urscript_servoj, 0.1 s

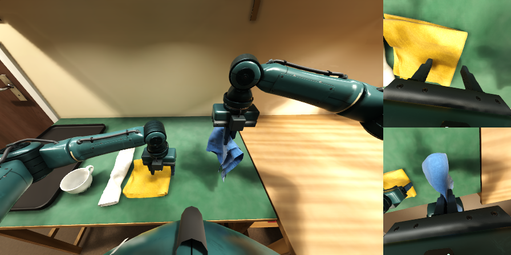R joints 94 36 -81 110 97 -100 -105, 406 -113 1013, -1 0 -100, 0 -100 0, 4. L joints 67 35 -82 109 70 -92 -108, 405 115 837, 0 3 -100, -1 -100 -3, 70. Torso joints 373. Base. Head 0 40. Camera 114 0 1311, 77 0 -64, 0 -100 0
servoj([1.6376, 0.6217, -1.4118, 1.9198, 1.6973, -1.7413, -1.8244]) # right
rq_move(246) # right
servoj([1.1744, 0.6084, -1.4355, 1.8977, 1.2245, -1.6082, -1.8911]) # left
rq_move(93) # left
set_torso([0.373])
set_base([0.000, 0.000, 0.0000])
set_head([0.0003, 0.6973])

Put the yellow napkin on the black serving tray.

rq_move(255) # right
servoj([1.1585, 0.6082, -1.4459, 1.8929, 1.2061, -1.5923, -1.8924]) # left
set_base([0.000, 0.000, -0.0001])
